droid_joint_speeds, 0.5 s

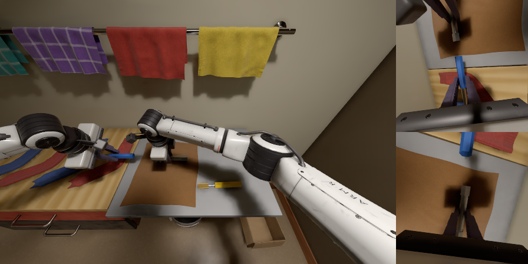R joints 73 -13 -81 60 55 -88 -18, 512 129 778, 25 0 -97, 97 0 25, 20. L joints 77 76 -82 122 64 -70 -39, 480 333 838, 45 0 -90, -90 -1 -45, 21. Torso joints 282. Base. Head 0 42. Camera 154 0 1257, 74 0 -67, 0 -100 0

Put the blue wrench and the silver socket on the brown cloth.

[0.00, 0.00, 0.00, 0.00, 0.00, 0.00, 0.00, 0.76, 0.00, 0.00, 0.00, 0.00, 0.00, 0.00, 0.00, 0.87, 0.000, 0.000, 0.000, 0.000, 0.00, 0.00]
